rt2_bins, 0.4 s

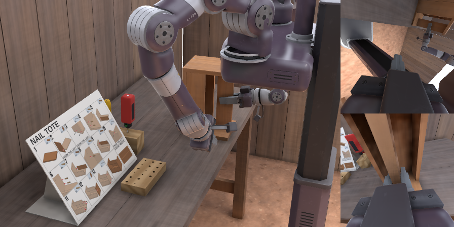R 257 -378 906, 98 4 -21, 4 -100 1, 21. L 145 171 1007, -5 -76 -64, 4 -65 76, 0. Base. Camera -185 1350 1663, 33 -84 -42, -93 -36 0

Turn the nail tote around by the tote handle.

0 129 127 132 128 128 128 255 128 128 128 128 128 128 255 128 128 128
